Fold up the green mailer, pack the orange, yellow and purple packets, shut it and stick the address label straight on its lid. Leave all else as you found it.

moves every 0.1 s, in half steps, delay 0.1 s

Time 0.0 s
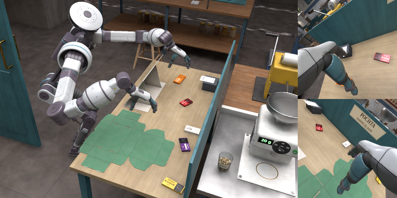C536 R500789616500600500600500501119t521486652i530630654m506630655e376786594 L567784741500600500400500500119t522514652i530370654m506370654e494770839

hold
R500496500 L500496500e499506496
R500486500e504494502 L500484500e498514486
R500472500e504486502 L499470498e496512477
R499458498e504474502 L498458501e493502474
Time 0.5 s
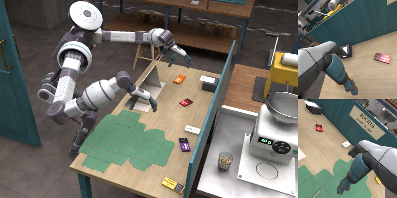C536 R500786616500600500600500501119t521486652i530630654m506630655e376785594 L567781741500600500400500500119t522514652i530370654m506370654e493772836

R497446500e503460500 L500446500e492490473
R498444501e503456500 L500444500502500499500e493482474
R500452500e503458500 L500452500e493480480
R502458499e500462500 L500458500e491478484
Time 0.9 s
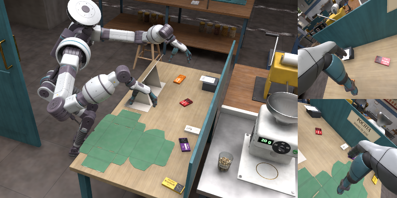C536 R500776616500600500600500501119t521486652i530630654m506630655e377778594 L567770741500600500400500500119t522514652i530370654m506370654e492770832

R500456500e500460500 L500454500e493474485
R500456500500500497500e500460500 L500456500e493474485
R500460500e498462501 L500460500e494474487
R500462500500500500500e500462500 L500462500e492474488
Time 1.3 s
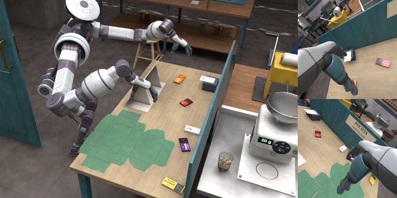C536 R500766616501600500600499501119t521486652i530630654m506630655e377768594 L567760741500600500400500500119t522514652i530370654m506370654e490763828

R500462500e501462502 L500462500e492474488
R500458500e501460502 L500458500e493472485
R500458500e500460500 L500460500e493472485
R500458500e500460500 L500458500499500498500e491474484
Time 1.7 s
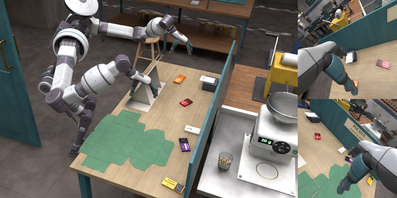C536 R500759616501600500600499501119t521486652i530630654m506630655e377762594 L567753741500600500400500500119t522514652i530370654m506370654e489759826

R500458500e501460502 L500460500e490476482
R502460499e501460502 L502460499e489474478
R500470500e497464503 L502472499e486480478
R500484500e498476504 L502486499501500502500e486494478
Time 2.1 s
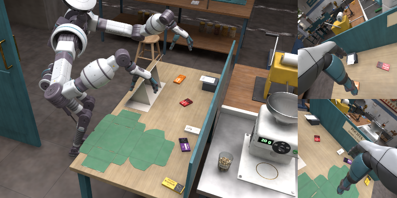C536 R500750616501600500600499501119t521486652i530630654m506630655e378753594 L567745741500600499400500500119t522514652i530370654m506370654e487753822

R501496502e500492503 L500500500e491506481
Re503502500 Le496512490
hold
R500496500500500500500
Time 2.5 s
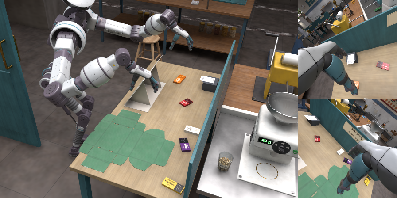C536 R500750616500600500600500501119t521486652i530630654m506630655e377751595 L567745741499600500400499500119t522514652i530370654m506370654e485754819

hold
hold
B499499499
B499496499
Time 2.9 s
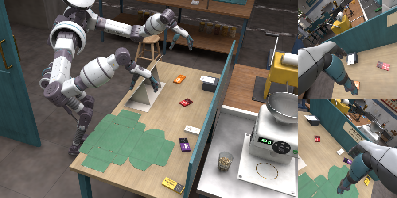C536 R500749616500600500600500501119t521486652i530630654m506630655e377750595 L567744741500600500400500500119t522514652i530370654m506370654e485754819

B498494498
L500498497 B497491497
B496489496
B495486495
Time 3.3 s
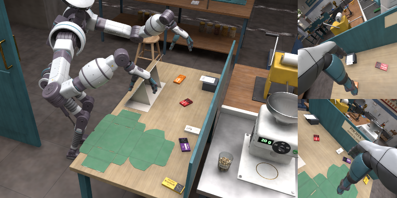C536 R498749611500600500600500500119t521486652i530630654m506630655e375750591 L566744736500600500400500501119t522514652i530370654m506370654e484754814

B494484494
B493481493
B492479493
B491477492
